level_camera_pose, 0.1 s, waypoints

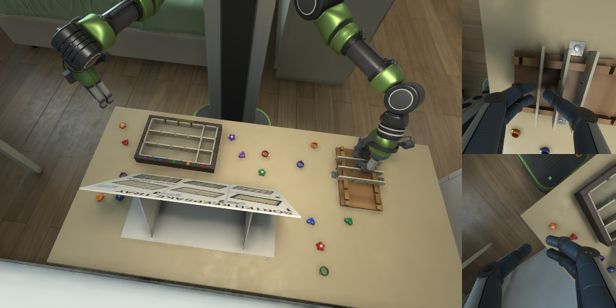R -379 616 520, 0 100 1, 78 0 -63, 22, tips 0 -20 146, 12 19 146, -12 19 146. L 429 693 367, 1 99 10, -13 10 -99, 12, tips 0 15 145, 12 -13 147, -12 -15 147. Base. Camera 730, 3 88 48, 100 -3 0
R405654380500600501578500437022t500500500i500500500m500500500 L607673342501599510487510401012t500500500i500500500m500500500 B500500500

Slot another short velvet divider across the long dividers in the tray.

R405654380500600501578501438022t500501500 L607674342501599510487510401000t500492500i500509500m500508500
